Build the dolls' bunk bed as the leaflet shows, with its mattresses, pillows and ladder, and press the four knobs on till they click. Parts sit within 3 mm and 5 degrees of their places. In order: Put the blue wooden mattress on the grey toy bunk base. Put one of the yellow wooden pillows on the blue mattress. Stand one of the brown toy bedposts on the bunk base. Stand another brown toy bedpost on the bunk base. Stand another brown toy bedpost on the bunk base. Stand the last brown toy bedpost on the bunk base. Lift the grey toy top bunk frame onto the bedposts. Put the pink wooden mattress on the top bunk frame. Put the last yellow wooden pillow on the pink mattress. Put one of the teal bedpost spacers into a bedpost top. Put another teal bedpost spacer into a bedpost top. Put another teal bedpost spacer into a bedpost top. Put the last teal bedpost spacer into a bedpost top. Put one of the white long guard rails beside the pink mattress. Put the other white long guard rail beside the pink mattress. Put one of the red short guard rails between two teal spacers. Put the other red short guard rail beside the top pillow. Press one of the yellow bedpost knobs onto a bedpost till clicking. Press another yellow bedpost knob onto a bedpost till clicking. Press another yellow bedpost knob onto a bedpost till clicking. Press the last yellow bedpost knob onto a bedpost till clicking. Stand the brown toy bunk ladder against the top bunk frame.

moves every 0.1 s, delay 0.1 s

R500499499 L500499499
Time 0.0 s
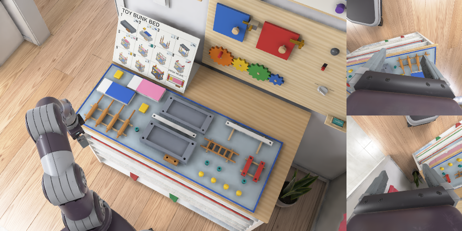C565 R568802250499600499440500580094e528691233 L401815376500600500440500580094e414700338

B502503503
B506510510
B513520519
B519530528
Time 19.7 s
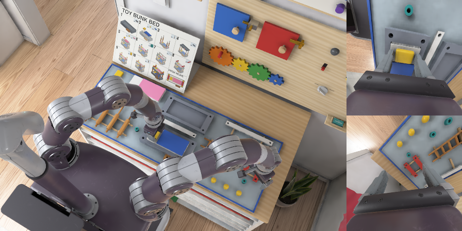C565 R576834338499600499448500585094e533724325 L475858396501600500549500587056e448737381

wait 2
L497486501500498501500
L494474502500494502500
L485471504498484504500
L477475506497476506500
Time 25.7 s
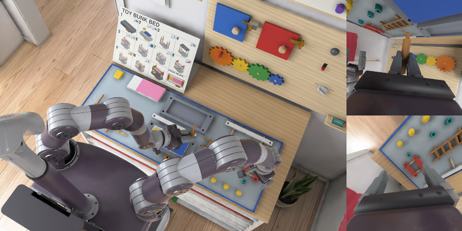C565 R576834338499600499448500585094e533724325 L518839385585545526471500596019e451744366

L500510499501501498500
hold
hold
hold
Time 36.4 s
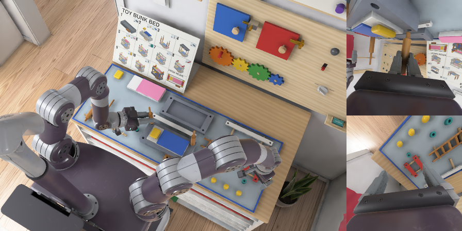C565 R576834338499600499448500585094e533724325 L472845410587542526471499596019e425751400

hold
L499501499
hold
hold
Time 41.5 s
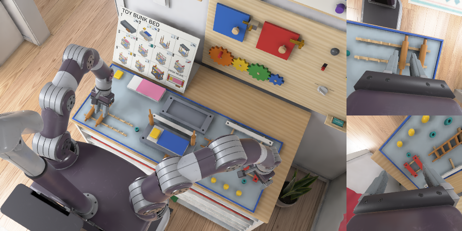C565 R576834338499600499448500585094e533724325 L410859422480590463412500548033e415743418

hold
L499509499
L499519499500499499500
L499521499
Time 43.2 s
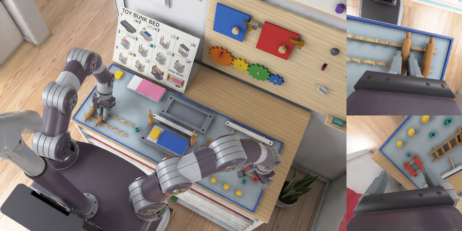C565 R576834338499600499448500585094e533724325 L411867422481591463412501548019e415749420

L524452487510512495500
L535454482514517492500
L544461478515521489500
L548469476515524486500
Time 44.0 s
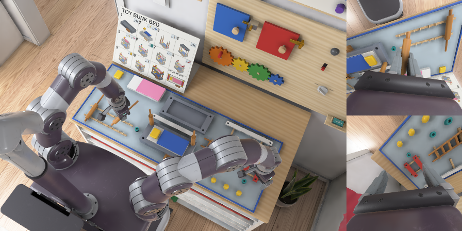C565 R576834338499600499448500585094e533724325 L442837407501600506446496584019e424714385

Re499502499 L554487472514522481500e504497467
L558488467514522480500
L561487466513522479500
L565489470513522478500
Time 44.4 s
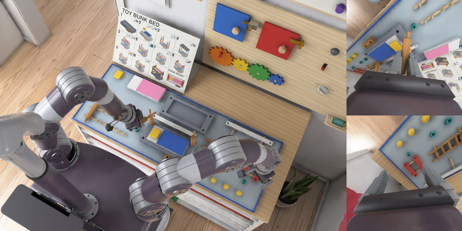C565 R576834338499600499448500585094e533724325 L464831396531593521473488596019e426712372

L566491475512521477500
L557495471503520475500
L546499462492520474500
L540505460485520474500
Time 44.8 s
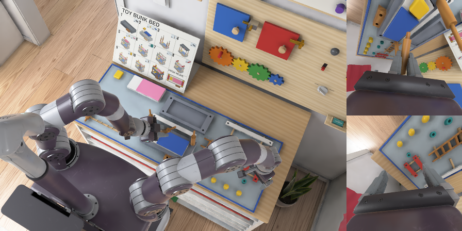C565 R576834338499600499448500585094e533724325 L490828384564574519496478598019e434719366

L538511464484519476500
L531520473487515480500
L522527481491511485500
L511526489495507491500
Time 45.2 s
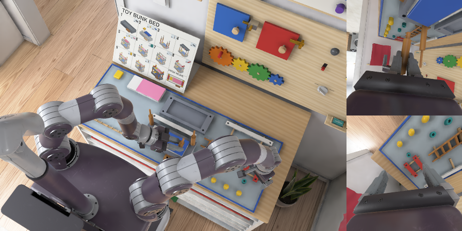C565 R576834338499600499448500585094e532724325 L506833370585550488517496598019e445736372

L503521495497503496500
L499512498
hold
hold
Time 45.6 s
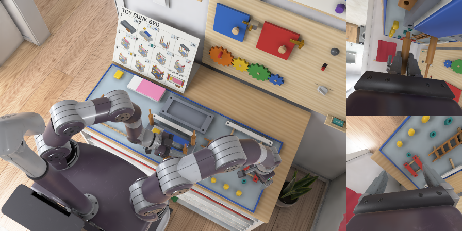C565 R576834338499600499448500585094e532724325 L510842367588542480523500597019e450749375

hold
hold
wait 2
L500505500
L500510500501501499500
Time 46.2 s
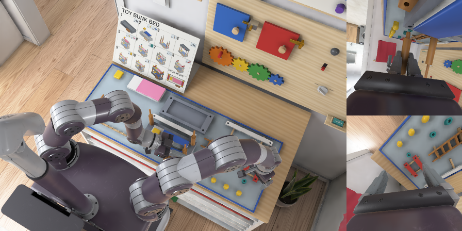C565 R576834338499600499448500585094e532724325 L510842367588542480523499597019e450749375

L500510500
L499507500
L499504499
hold
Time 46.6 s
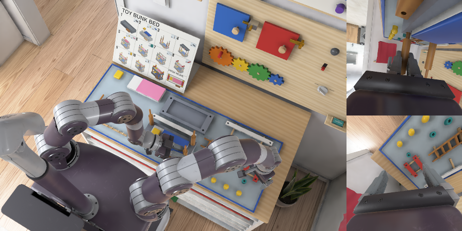C565 R576834338499600499448500585094e532724325 L510846367588542479523499597019e452753376

hold
hold
L499502500
L499506500
L499507500
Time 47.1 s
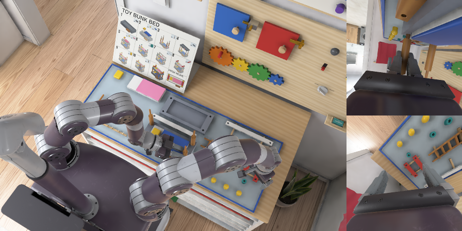C565 R576834338499600499448500585094e532724325 L510847367588542479523498597019e452754376

L499506500
hold
hold
L499500500500500500511
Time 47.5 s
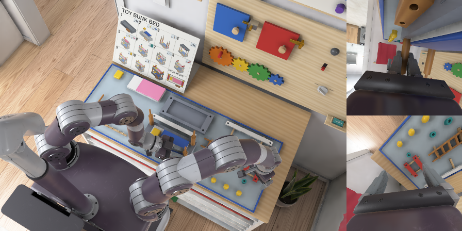C565 R576834338499600499448500585094e533724325 L510850367588542479523499597019e452757376

hold
hold
hold
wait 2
L488492503501499501500
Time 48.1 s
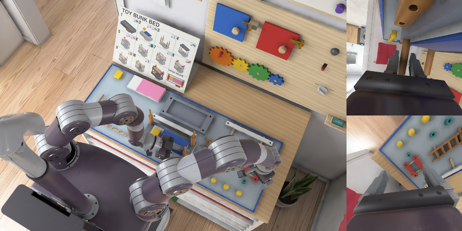C565 R576834338499600499448500585094e532724325 L510850367588542479523499597030e452757376

L474485507502499503500
L459481515504497509500
L449481522507495515500
L445485527510491521500
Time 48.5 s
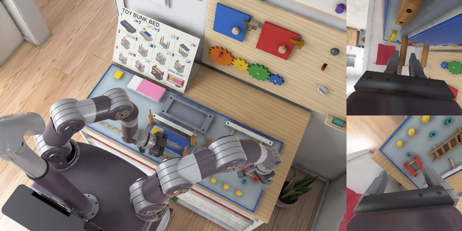C565 R576834338499600499448500585094e533724325 L501845371586548483521497598030e447749379

L446491530511488525500
L451496532511485527500
L456499533509482527500
L456501526505479526500
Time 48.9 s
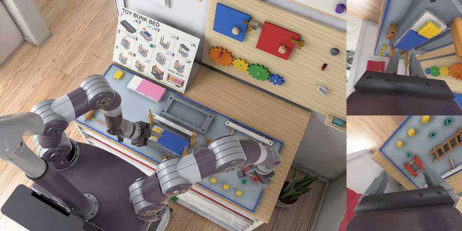C565 R576834338499600499448500585094e533724325 L481841381570571501511489599030e436729378

L454501519500478525500
L452501517493479524500
L453502519487480523503
L453504521484481523500
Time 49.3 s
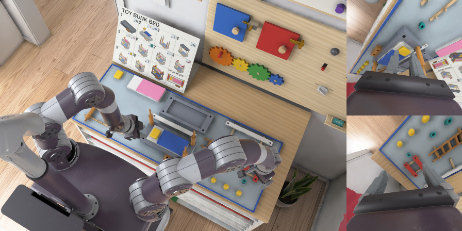C565 R576834338499600499448500585094e533724325 L460842393533593519485486598030e431720375

L454504522483482523500
L454504522481482521500
L454503522480482520500
L455504520481482521500
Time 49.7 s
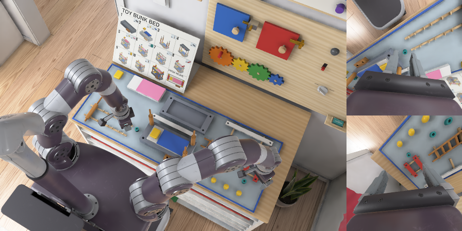C565 R576834338499600499448500585094e533724325 L444843400503600502464499593033e427720387

L455504522483481521500
L452507527488479516500
L448510532495477511500
L447513533499478508500
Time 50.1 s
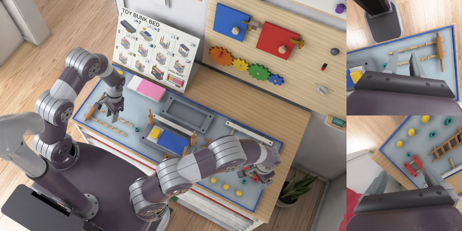C565 R576834338499600499448500585094e533724325 L423846411479593470436510576033e422728404

L449516533501480507500
L457519529502484506500
L466520523502488505500
L478520515501492503500
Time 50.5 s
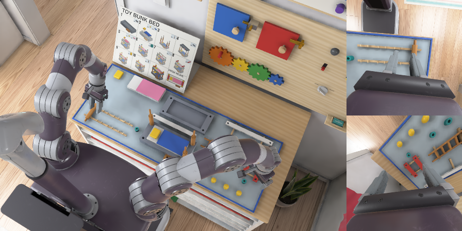C565 R576834338499600499448500585094e533724325 L403853425480591463416504554033e408738416

L488517508501496502500
L495510503
hold
hold
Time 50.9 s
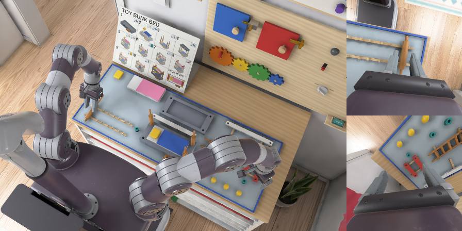C565 R576834338499600499448500585094e533724325 L397859429480590462412501548033e404745421

hold
hold
L499509499
L499518499
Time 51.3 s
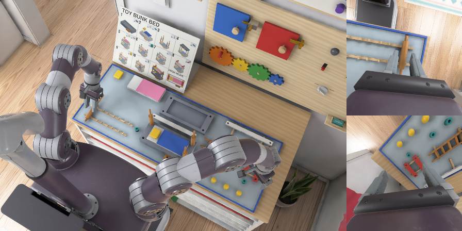C565 R576834338499600499448500585094e533724325 L397860429480591463412500548033e404745421

L499520499501500500500
L499516500
L499510500
L500505500
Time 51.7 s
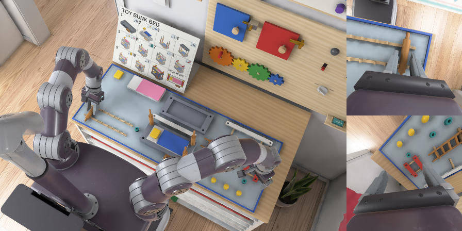C565 R576834338499600499448500585094e533724325 L397868429480591463412500548033e405751423

hold
hold
L499499499500500499476
hold
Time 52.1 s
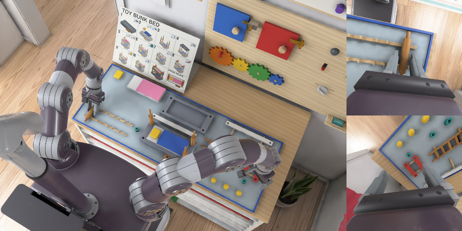C565 R576834338499600499448500585094e533724325 L397869429480591463412500548032e405753423

hold
hold
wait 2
L504489496500502499500
L512477491500505497500
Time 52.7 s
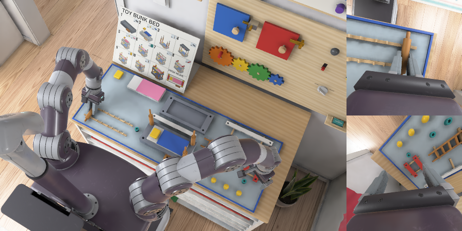C565 R576834338499600499448500585094e533724325 L397868429481591463412501548019e405752423

L526471482499511494500
L537471474499515491500
L541477474505517487500
L539483477513517484500
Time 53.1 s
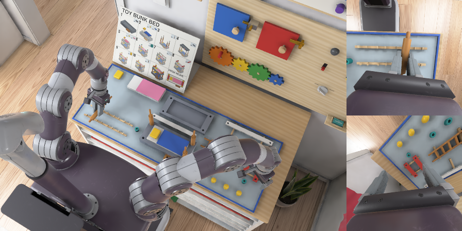C565 R576834338499600499448500585094e533724325 L407858422482592466420507560019e411741417

L536487481519517485500
L533489484523516486500
Re501500500 L532490486523516487500e511482462
L531490487523516486500e511488468
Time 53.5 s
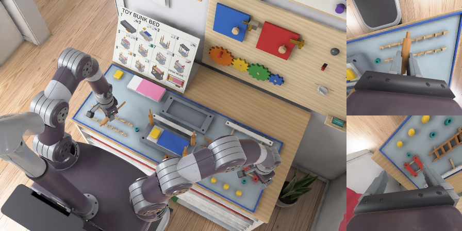C565 R576834338499600499448500585094e533724325 L423852414496600494439503579019e418728402

L531490487520515483500e507493476
Re501500500 L534490485516515479500e502499484
L535491485511516474500
L535490487508516472500
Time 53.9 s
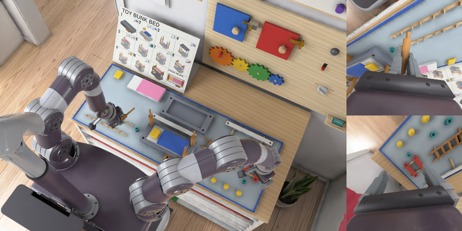C565 R576834338499600499448500585094e533724325 L438848408526594522460490591019e420724391

L535490488505516471500
L535490489504516470500
L532489485503515471500
L527490480502514472500
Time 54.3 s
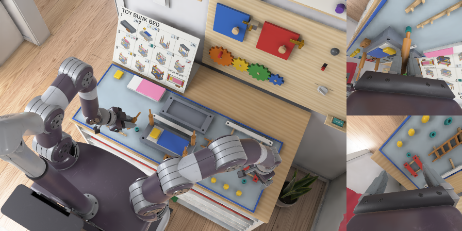C565 R576834338499600499448500585094e533724325 L451845404560577519476495597019e418731396

L521492478501513474500
L515494479501511478500
L510497484500507484500
L506501488500505489500
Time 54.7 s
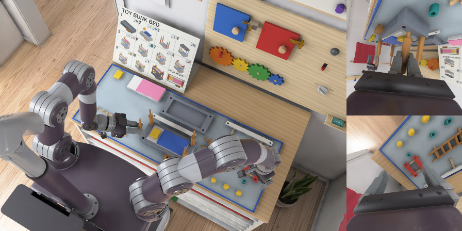C565 R576834338499600499448500585094e533724325 L461841395586551508492498600019e416744402

L503501493500503494500
hold
hold
hold
hold
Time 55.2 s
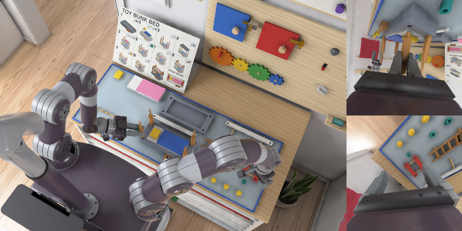C565 R576834338499600499448500585094e533724325 L463842392591542503497499600019e416750404

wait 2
L499505499500500499500
L499510499
L499510500
L499507500
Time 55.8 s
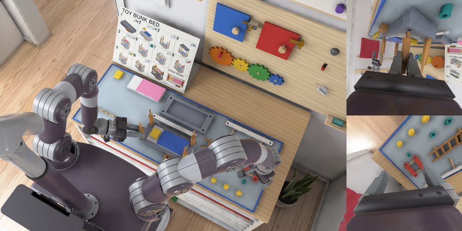C565 R576834338499600499448500585094e533724325 L463845392591541503497499600019e416753405

L499504499
hold
hold
L499499500500500500500
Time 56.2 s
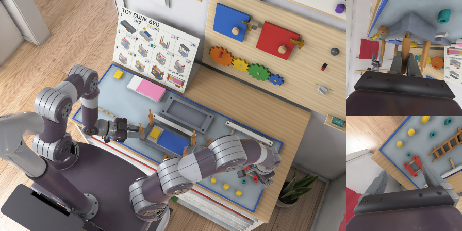C565 R576834338499600499448500585094e533724325 L463846392591542504496499600019e417756405

L499500500
L499503499
L499506499
L499507500
L499506500
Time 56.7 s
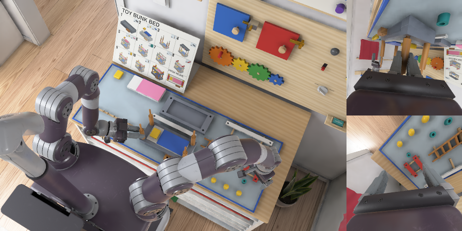C565 R576834338499600499448500585094e533724325 L463848392591542504496499600019e417757405

hold
hold
hold
L499500499500500500511
hold
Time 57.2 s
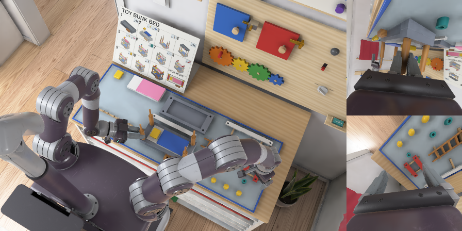C565 R576834338499600499448500585094e533724325 L463849392591542504496499600019e417759406

hold
hold
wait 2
R498486500 L494486500
R496473504500497500500 L488470500
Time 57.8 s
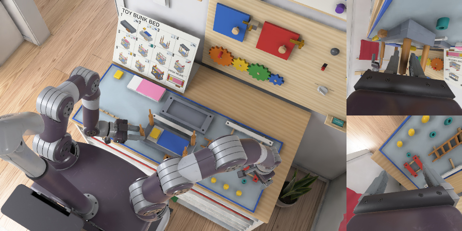C565 R576833338499600499448500585094e533724325 L463849392591542504496499600030e417759405

R484469516500487500500 L482454499
R472473528500476500500 L478445501500500500500
R466481535500470500500 L479443510503500504500
R464488537500468500500 L484450520507499508500
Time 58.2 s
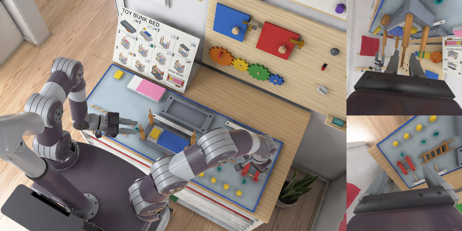C565 R570823344499600499433500574094e525716327 L456832392590542504496499600030e407741403

R465494537501468501500 L494474532512496516500
R465496537501468501500 L502499541516493523503
R466497537500468501500 L503514538516490526500
R465496536500468501492 L499519531515489528515
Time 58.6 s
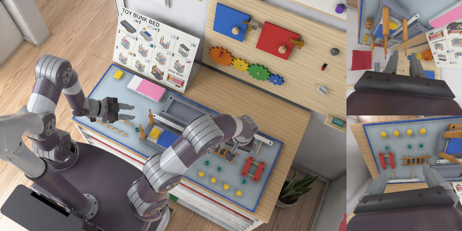C565 R554819362500600499405500531094e516712334 L454822407575562520492478597033e406718390

R466496535501469501500 L497520529514491530500
R467496533501470501480 L500518531513494531519
R467497534501469500500 L505522537505500529500
R467498535501469500482 L510526543496506525524
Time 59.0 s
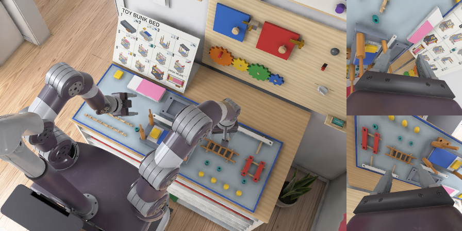C565 R541818376500600499401499487067e509711341 L454831421542581541497457590067e415718381

R474499528500476501500 L509522537493508518500
R484500517500486501500 L504513523495506510500
R490500508501492501500 L501506512498503506500
R491500505501493500500e499502502 L501504510498503504500e508504514
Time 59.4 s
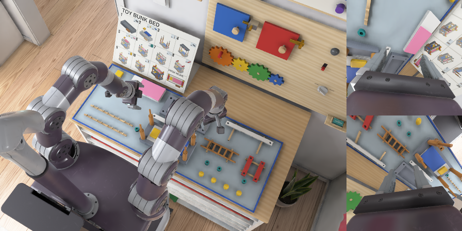C565 R533818387500600498409499459049e504712347 L457839433526591531513465593091e423724390

R492501506500494500500e498503505 L502504511498503504500e511501519
R493501508500494500500 L502506513497503504500
R492502508500493501500 L503505514497503504500
R492501507501493500500 L501506512498503504500
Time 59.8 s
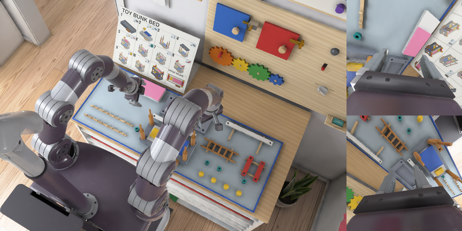C565 R530818390500600499414499450049e503713348 L458842438520594526520470593091e428725398

R492500506501494500500 L500505511498503505500
R490501508500492500481 L502507513497504505500
R481511519500483500500 L508515526491509508500
R471524531500475500487 L513525540487514512500
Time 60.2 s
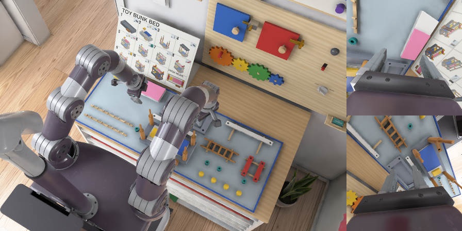C565 R526819394500600499421499439030e501714350 L459846444514597520528477593091e432727404

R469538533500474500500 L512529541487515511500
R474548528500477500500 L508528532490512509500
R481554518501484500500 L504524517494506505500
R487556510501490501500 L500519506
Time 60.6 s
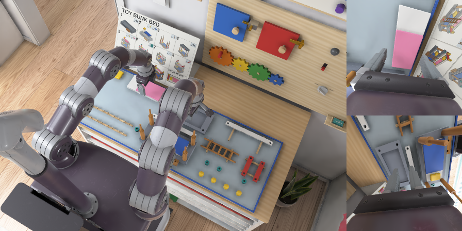C565 R516834406500600498444498417028e498725363 L464857458502600502546498589091e436750415

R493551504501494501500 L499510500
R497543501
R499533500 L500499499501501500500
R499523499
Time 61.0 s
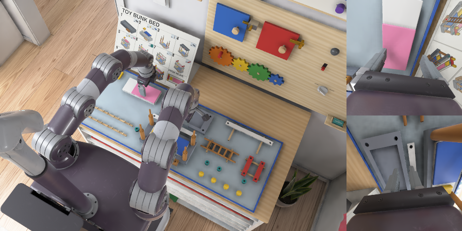C565 R512857409499600497453497412028e499741372 L464862460500600500548500588091e437757417

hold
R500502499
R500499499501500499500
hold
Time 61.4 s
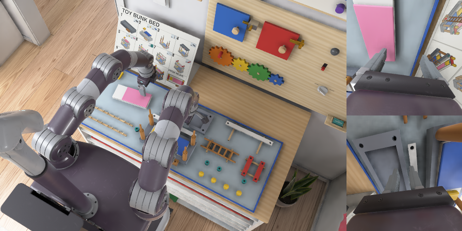C565 R512861409499600498453498412028e499746374 L464862460500600500548500588091e437756417

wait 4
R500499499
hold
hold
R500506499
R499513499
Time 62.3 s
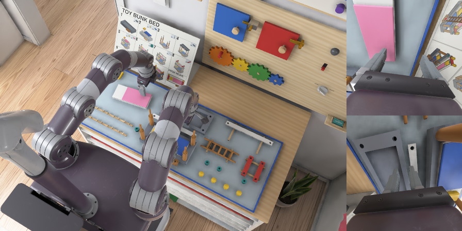C565 R512861409500600499453499412028e499745374 L464862460500600500548500588091e437756417

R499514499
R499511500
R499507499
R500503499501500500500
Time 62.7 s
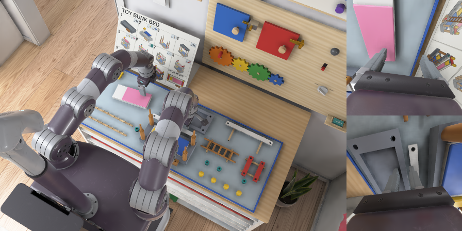C565 R512867409500600498453498412028e500750375 L464862460500600500548500588091e437756417

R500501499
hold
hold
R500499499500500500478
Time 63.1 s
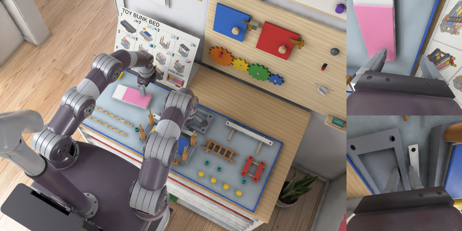C565 R512868409500600499453499412028e500751375 L464862460500600500548500588091e437756417

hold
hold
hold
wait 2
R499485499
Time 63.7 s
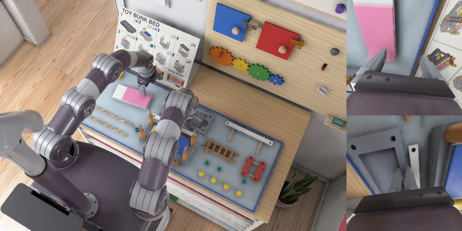C565 R512868409500600499453499412013e500751375 L464862460500600500548500588091e437756417

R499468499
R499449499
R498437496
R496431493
